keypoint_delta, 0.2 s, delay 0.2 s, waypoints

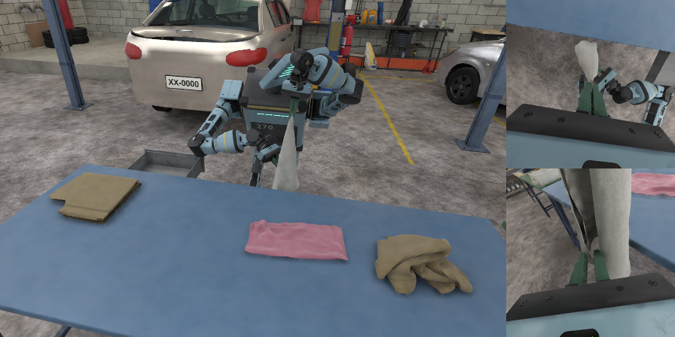R 155 723 1227, 65 45 -62, -69 0 -73, 13. L 171 439 1192, -7 100 2, -96 -7 28, 2. Base. Camera 1588, 1 51 86, 100 -2 0

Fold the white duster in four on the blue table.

R496500495491501491509501510 L500500500505501499496500501 B501500500
